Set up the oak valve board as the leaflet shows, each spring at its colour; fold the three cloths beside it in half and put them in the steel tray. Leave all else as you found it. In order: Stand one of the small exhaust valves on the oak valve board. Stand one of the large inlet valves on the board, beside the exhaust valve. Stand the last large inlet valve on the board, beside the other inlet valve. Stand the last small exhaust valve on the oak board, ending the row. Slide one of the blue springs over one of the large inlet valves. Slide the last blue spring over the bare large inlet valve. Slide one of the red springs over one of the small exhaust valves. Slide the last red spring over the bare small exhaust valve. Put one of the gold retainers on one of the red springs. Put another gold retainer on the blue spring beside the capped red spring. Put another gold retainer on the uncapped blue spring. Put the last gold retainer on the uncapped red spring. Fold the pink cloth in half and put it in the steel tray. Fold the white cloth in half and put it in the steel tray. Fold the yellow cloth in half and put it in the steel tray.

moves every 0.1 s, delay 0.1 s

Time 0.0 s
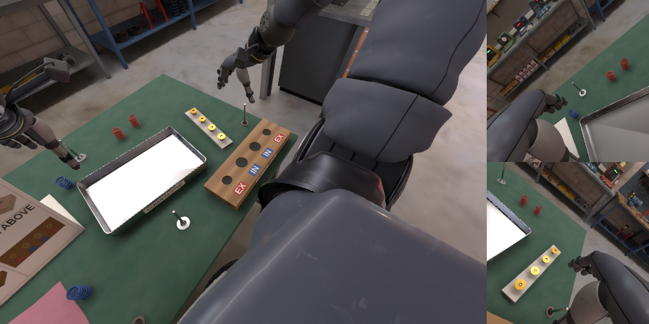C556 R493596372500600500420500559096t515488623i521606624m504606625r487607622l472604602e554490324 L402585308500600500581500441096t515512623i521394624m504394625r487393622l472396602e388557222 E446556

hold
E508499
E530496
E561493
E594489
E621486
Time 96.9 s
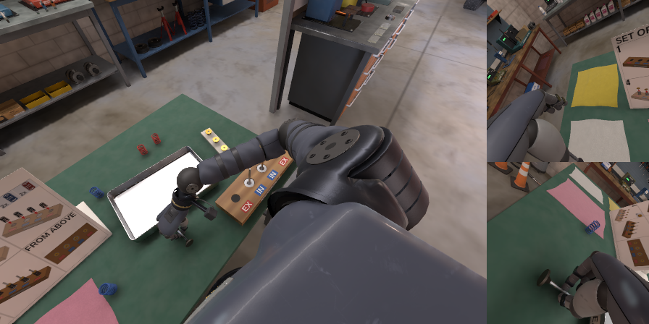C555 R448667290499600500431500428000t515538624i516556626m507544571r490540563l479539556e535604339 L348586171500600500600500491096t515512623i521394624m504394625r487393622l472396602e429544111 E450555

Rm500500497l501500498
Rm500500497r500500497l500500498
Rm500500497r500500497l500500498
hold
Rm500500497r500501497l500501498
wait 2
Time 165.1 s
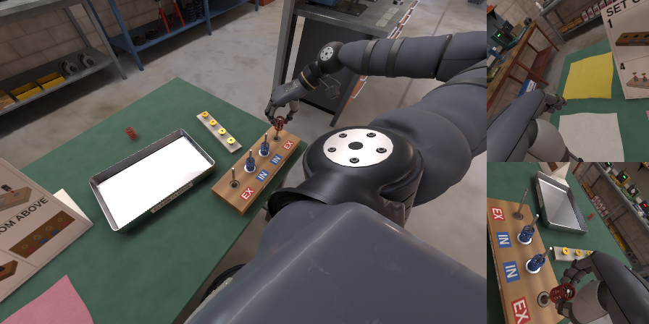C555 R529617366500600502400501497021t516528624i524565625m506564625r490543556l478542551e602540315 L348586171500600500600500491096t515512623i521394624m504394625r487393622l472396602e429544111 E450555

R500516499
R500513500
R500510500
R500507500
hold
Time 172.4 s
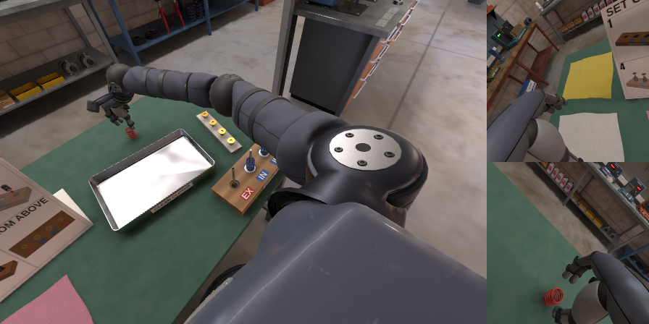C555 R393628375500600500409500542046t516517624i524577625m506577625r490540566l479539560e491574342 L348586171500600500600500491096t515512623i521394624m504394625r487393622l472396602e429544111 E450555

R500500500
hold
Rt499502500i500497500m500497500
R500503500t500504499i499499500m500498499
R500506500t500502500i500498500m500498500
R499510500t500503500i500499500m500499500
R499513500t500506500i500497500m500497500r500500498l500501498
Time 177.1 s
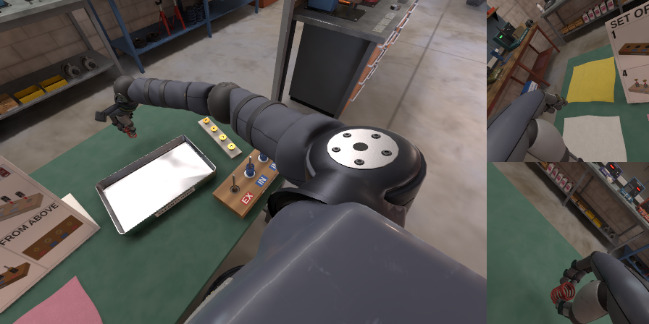C555 R392635375500600501409500542021t515529624i524564625m506565625r490542556l478542551e490578340 L348584171500600500600500491096t515512623i521394624m504394625r487393622l472396602e429544111 E450555

R500478500e500478500 L500478500e500478500
R500478500e500478500 L500478500e500478500
R501479500e500479500 L500479500e500478500
R501482500e499480499 L500482500e500478500
R500488500e498483498 L500488500e501481500
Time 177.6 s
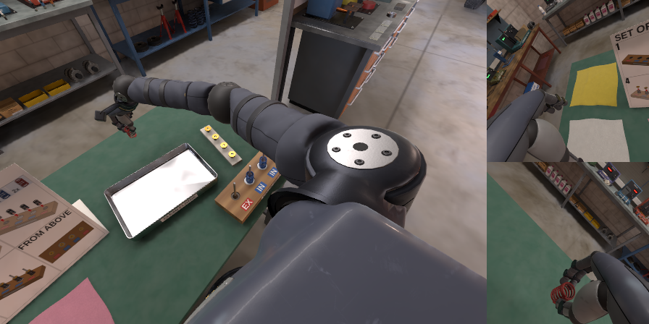C555 R392637375500600500409500542021t515529624i524564625m506565625r490542556l478542551e490579340 L348585171500600500600500491096t515512623i521394624m504394625r487393622l472396602e429545111 E450555

L500495500
R500499499
hold
hold
hold
R507498497499499500500
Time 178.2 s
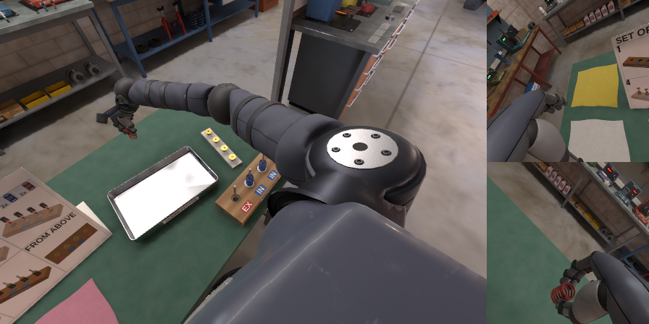C555 R392637375500600500409500542021t515529624i524564625m506565625r490542556l478542551e490578340 L348586171500600500600500491096t515512623i521394624m504394625r487393622l472396602e429544111 E450555

R515497494499497500500
R523495491500495500500
R530493487500493500500
R535493484500492500500
R538493483499492500500
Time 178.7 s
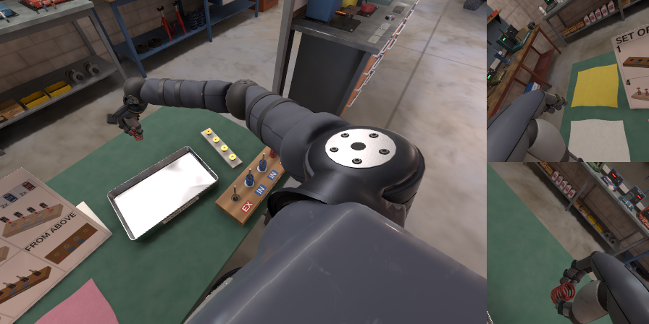C555 R404635370500600501406500534021t515529624i524564625m506565625r490542556l478542551e507580348 L348586171500600500600500491096t515512623i521394624m504394625r487393622l472396602e429544111 E450555

R540492482499491500500
R540492482499491500500e543494510
R539492482499491499500e541490508
R539492482499491499500
R539492482499491500500
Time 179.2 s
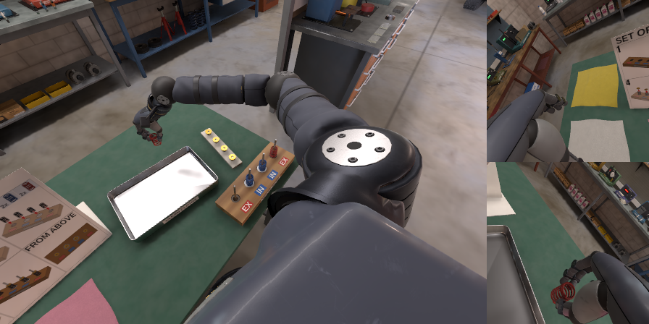C555 R425631361500600500402500519021t515529624i524564625m506565625r490542556l478542551e531577353 L348586171500600500600500491096t515512623i521394624m504394625r487393622l472396602e429544111 E450555

R539492482499491500500
R540492482499491499500
R540492482500491499500
R539493482500490500500
R538494481499490500500
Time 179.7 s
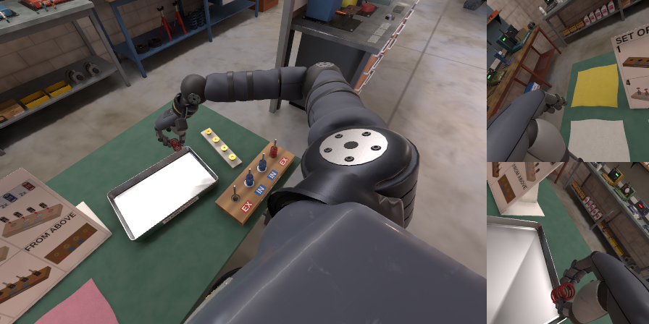C555 R447626351500600501400500502021t515529624i524564625m506565625r490542556l478542551e552571351 L348586171500600500600500491096t515512623i521394624m504394625r487393622l472396602e429544111 E450555

R537497479499490500500
R537499477499489500500
R537500476499489500500
R536501476499489499500
R536501476498488499500
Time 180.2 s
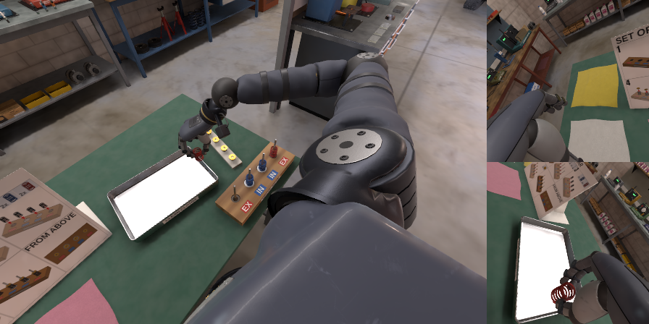C555 R467625338499600500402499482021t515529624i524564625m506565625r490542556l478542551e570563346 L348586171500600500600500491096t515512623i521394624m504394625r487393622l472396602e429544111 E450555

R536501475498488500500
R535502475499489500500
R534502475499490500500
R529503477
R523504479
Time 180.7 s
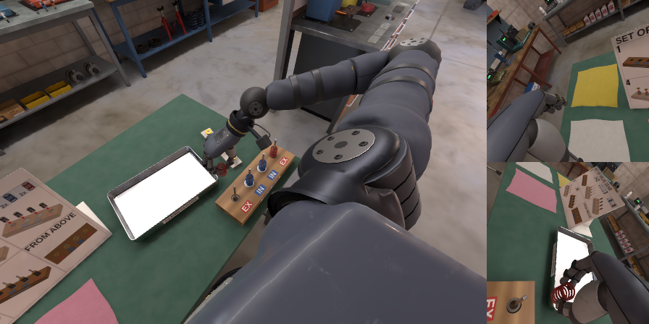C555 R486626325500600498407499463021t515529624i524564625m506565625r490542556l478542551e584552338 L348586171500600500600500491096t515512623i521394624m504394625r487393622l472396602e429544111 E450555

R516504483
R510503489
R505502495
hold
hold
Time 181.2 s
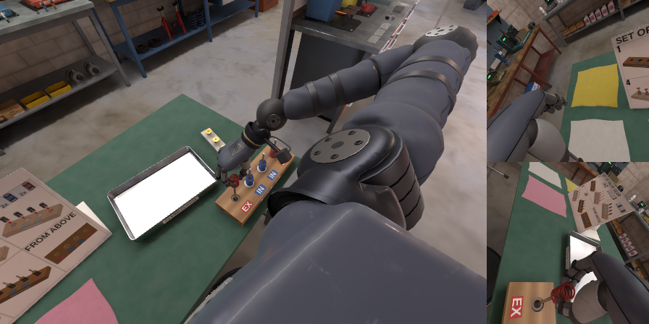C555 R493628318500600498407499463021t515529624i524564625m506565625r490542556l478542551e587548335 L348586171500600500600500491096t515512623i521394624m504394625r487393622l472396602e429544111 E450555

R499503500
R499507500
R500512500
R500515500
R500517500
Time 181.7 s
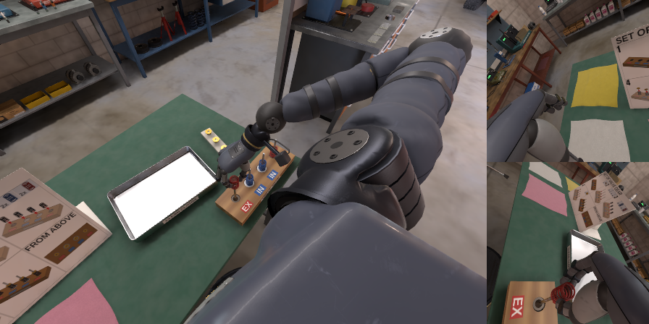C555 R492633318500600498407499463021t515529624i524564625m506565625r490542556l478542551e585550337 L348586171500600500600500491096t515512623i521394624m504394625r487393622l472396602e429544111 E450555

R500519500
R500519500
R500519500
R500520500
R500519500
